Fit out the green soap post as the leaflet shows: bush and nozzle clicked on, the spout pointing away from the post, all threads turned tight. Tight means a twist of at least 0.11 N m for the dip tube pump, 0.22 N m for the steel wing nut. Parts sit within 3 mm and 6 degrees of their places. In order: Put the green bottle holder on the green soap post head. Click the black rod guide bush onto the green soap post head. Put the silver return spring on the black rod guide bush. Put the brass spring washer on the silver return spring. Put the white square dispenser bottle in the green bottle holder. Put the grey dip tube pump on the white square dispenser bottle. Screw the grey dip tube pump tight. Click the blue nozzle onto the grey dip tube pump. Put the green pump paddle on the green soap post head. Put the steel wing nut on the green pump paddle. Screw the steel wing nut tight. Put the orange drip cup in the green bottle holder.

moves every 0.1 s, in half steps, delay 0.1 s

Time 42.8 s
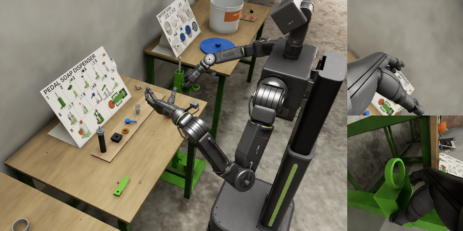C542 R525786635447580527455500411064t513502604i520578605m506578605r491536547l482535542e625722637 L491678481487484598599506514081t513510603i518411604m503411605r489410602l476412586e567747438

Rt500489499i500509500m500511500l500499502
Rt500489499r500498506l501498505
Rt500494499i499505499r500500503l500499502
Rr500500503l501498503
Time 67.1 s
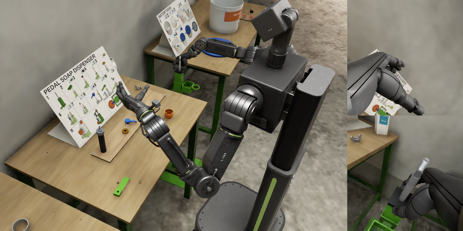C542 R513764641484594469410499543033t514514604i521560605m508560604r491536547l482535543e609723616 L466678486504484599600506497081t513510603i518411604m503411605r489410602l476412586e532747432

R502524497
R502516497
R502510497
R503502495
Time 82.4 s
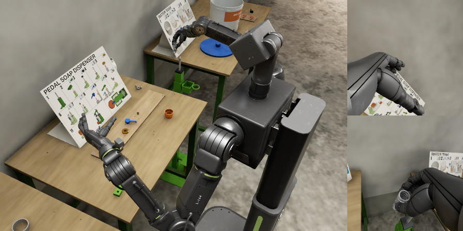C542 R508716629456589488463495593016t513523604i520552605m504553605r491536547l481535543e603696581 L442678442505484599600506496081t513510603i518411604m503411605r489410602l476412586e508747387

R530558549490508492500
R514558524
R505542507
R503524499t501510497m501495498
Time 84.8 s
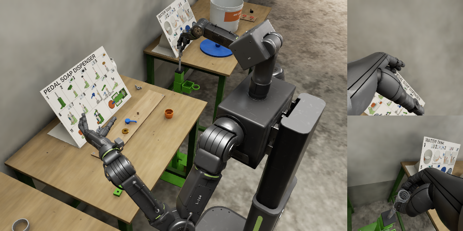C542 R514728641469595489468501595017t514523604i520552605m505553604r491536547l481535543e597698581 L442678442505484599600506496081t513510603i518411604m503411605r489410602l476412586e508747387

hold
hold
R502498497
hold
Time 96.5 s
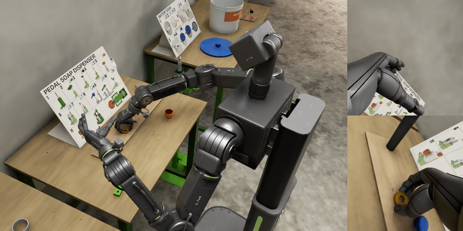C542 R449766518500600500404500474024t512519604i520556605m505557605r491533555l482533549e541710549 L441678442505484599600506496081t513510603i518411604m503411605r489410602l476412586e508747387

R503482502t501516496r500500497l501500498
R506464506m500492497
R511446513500504504500i498493498r500500498l500500498
R517438523501506507500r500500498l500500498
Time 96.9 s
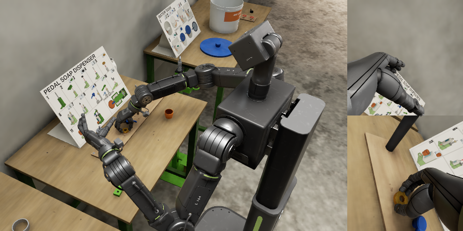C542 R449765518500600500404500474024t513520604i521556605m505557605r492533552l483533547e541709549 L441678442505484599600506496081t513510603i518411604m503411605r489410602l476412586e508747387

R525426537503514515500
R533416552502522522500r500500498l500501498
R539402565503526527500
R543392570502528529500e569466570
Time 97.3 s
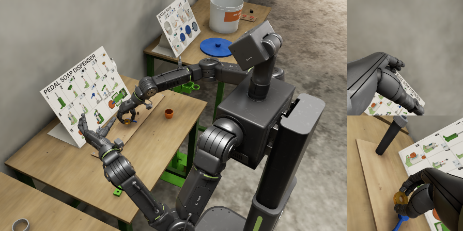C542 R451755522495600501403495478024t512520604i520556605m506557605r492533550l482533545e546705557 L441678442505484599600506496081t513510603i518411604m503411605r489410602l476412586e508747387

R546388574502528529500r500501499l500501499
R548384575502530529500
R548386575502530529500
R547386576504530530500
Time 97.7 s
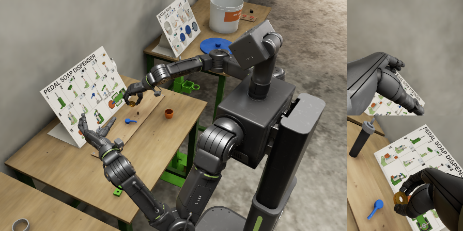C542 R458735535478597505403478496024t512520604i520556605m506557605r492534548l482535543e558700568 L441678442505484599600506496081t513510603i518411604m503411605r489410602l476412586e508747387

R550392583503532531500r500501499
R553402589503534531500e573480538
R556416597503534527500
R560428606504532518500
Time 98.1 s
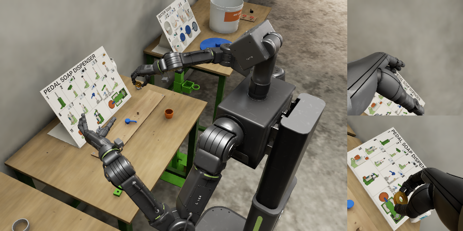C542 R464719546464593511407463510024t512520604i520556605m506557605r492534548l482535543e570697575 L441678442505484599600506496081t513510603i518411604m503411605r489410602l476412586e508747387

R563444613501530510500
R565460618501530503500r499501500
R567476622500530500500e573484518
R568488625500530500500e570484514
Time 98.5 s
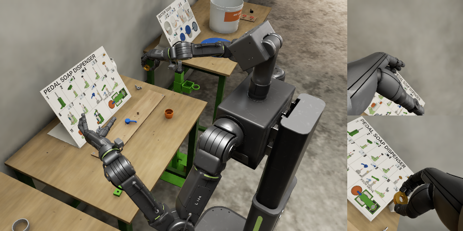C542 R473708564458588520415454525024t512520604i520556605m506557605r492535547l482535543e582694580 L441678442505484599600506496081t513510603i518411604m503411605r489410602l476412586e508747386

R567496627500530500500
R568504625500532500500
R566512624500532500500
R566520624497532496500
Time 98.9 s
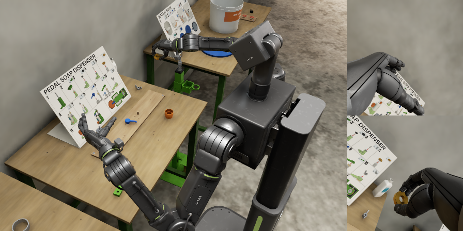C542 R486706587462589527421454541024t512520604i520556605m506557605r491535547l482535543e594692582 L442678442505484599600506496081t513510603i518411604m503411605r489410602l476412586e508747387

R564528623490532490500
R563538622480530482500e522488501
R560548618473530478500
R559554615470530476500
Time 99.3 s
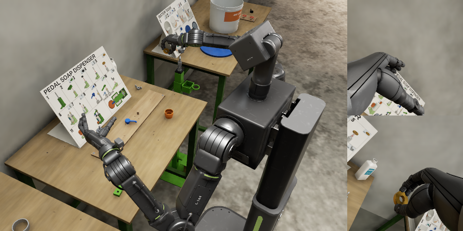C542 R495710605469591529427458554024t512520604i520556605m506557605r491535547l482535543e601692582 L442678442505484599600506496081t513510603i518411604m503411605r489410602l476412586e508747387

R557560612470530476500
R556564609470528476500
R550560599470528476500
R543556588471526477500
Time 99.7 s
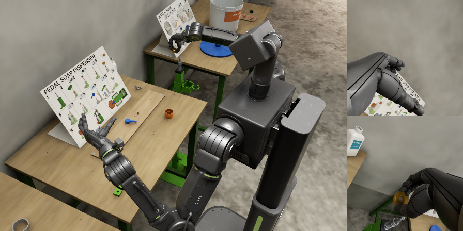C542 R506721626487598515435481573024t512520604i520556605m506557605r491535547l482535543e600691582 L442678442505484599600506496081t513510603i518411604m503411605r489410602l476412586e508747387

R535550570477520483500
R526546551484514487500
R518544533
R511540517
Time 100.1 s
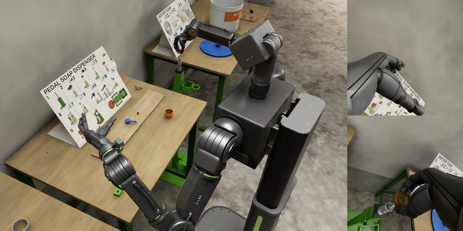C542 R513730638499600501443499582024t512520604i520556605m506557605r491535547l482535543e593692582 L441678442505484599600506496081t513510603i518411604m503411605r489410602l476412586e508747387

R507528508
hold
hold
hold
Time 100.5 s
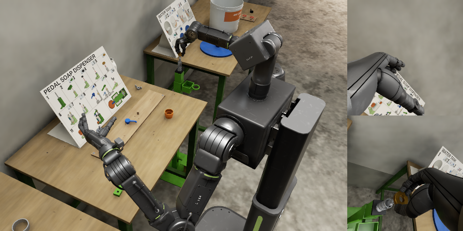C542 R514736641501600499444501583024t512520604i520556605m506557605r491535547l482535543e591694581 L442678442505484599600506496081t513510603i518411604m503411605r489410602l476412586e508747387

hold
hold
Ri500494499m499492497r500501499
R500498496
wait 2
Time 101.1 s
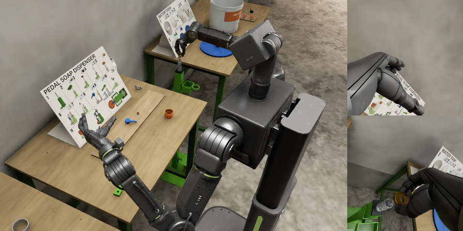C542 R514736641501600500444501583024t512520604i521556605m505557605r491536547l482535543e591694581 L442678442505484599600506496081t513510603i518411604m503411605r489410602l476412586e508747387

hold
hold
R501508498499500502500
R501518498498500503500
R501524498497502505500
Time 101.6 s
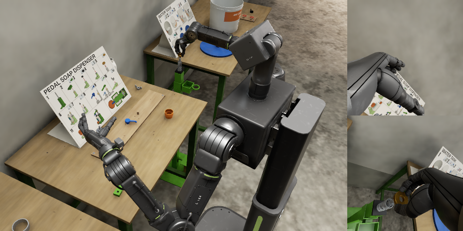C542 R514736640501600500444501583024t512520604i521556605m505557605r491536547l482535543e591694581 L442678442505484599600506496081t513510603i518411604m503411605r489410602l476412586e508747387

R501524498497502505500
R501518498
R501514498
R501512498
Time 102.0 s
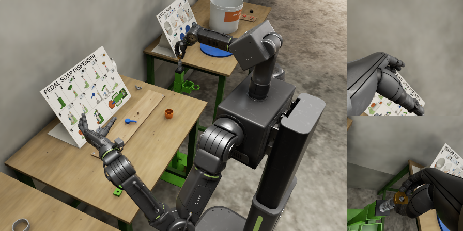C542 R514740640498600498445500583024t512520604i521556605m505557605r491536547l482535543e592696581 L442678442505484599600506496081t513510603i518411604m503411605r489410602l476412586e508747387

R501510498
R501506498
hold
R502500497
